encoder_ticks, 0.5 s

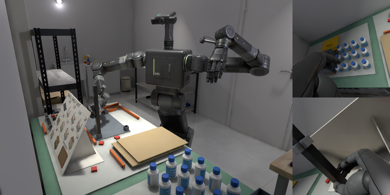R joints 57 69 -99 112 120 35 30, 482 -214 163, 49 84 -24, 87 -49 6, 15, tips 15 33 124, 24 64 127, 6 63 126, -10 40 61, -21 36 55. L joints 93 95 -52 131 95 -92 37, 298 370 406, 0 0 -100, -100 0 0, 96, tips 15 12 123, 21 -106 124, 4 -106 125, -13 -107 122, -28 -104 102. Torso joints 387. Base. Camera 1245 567 598, -82 -49 -30, -51 86 0
2697,2828,927,3320,3411,2450,2394,15,15,33,124,24,64,127,6,63,126,-10,40,61,-21,36,55,3108,3127,1461,3537,3129,1005,2465,96,15,12,123,21,-106,124,4,-106,125,-13,-107,122,-28,-104,102,387,0,0,2048

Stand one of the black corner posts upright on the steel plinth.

2682,2800,904,3279,3361,2475,2440,0,17,52,117,23,58,125,5,52,120,-10,40,60,-20,37,55,3109,3127,1461,3537,3129,1004,2465,96,15,12,123,21,-106,124,4,-106,125,-13,-107,122,-28,-104,102,387,0,0,2048
